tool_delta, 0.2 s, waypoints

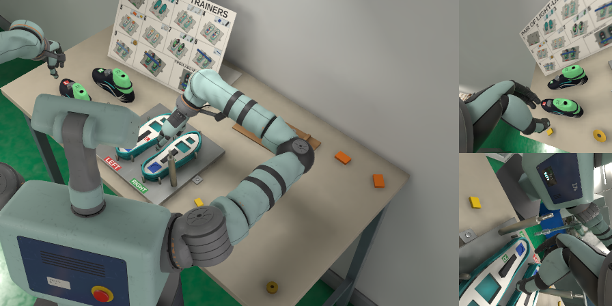R -156 1089 945, -24 94 24, -69 0 -72, 41, tips 13 3 105, 13 76 106, 5 36 62. L -460 983 1107, 0 100 -1, -4 -1 -100, 31, tips 13 -18 104, 18 -61 105, 3 -61 105. Base. Camera 1195, 1 77 64, 100 -1 0

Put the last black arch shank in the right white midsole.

R500500500500500500511t500492500i503509500m498508527 L500500500t500500500i500500500m500500500 B500500500
